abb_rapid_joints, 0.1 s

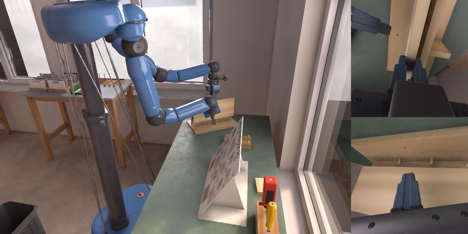R joints 1 4 94 35 -72 -82, 551 -97 908, 41 55 -73, -91 30 -29, 0. L joints -26 39 63 0 -101 -163, 599 -40 976, 1 0 -100, 17 99 0, 15. Torso joints 765. Base. Camera -235 -1308 1648, 36 81 -46, 90 -43 -6
T_ROB_R: MoveAbsJ [0.5,3.6,93.5,35.5,-71.8,-82.2], vmax, fine, tool0;
T_ROB_R: g_MoveTo 0.0;
T_ROB_L: MoveAbsJ [-26.3,39.1,62.8,-0.1,-101.3,-163.5], vmax, fine, tool0;
T_ROB_L: g_MoveTo 14.6;
Set_torso [764.9];
Set_base [0.0,0.0,0.0];

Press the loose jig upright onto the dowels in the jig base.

T_ROB_R: MoveAbsJ [0.5,3.5,93.7,35.4,-71.8,-82.2], vmax, fine, tool0;
T_ROB_R: g_MoveTo 0.2;
T_ROB_L: MoveAbsJ [-26.2,38.5,63.5,-0.1,-101.4,-163.5], vmax, fine, tool0;
T_ROB_L: g_MoveTo 0.0;
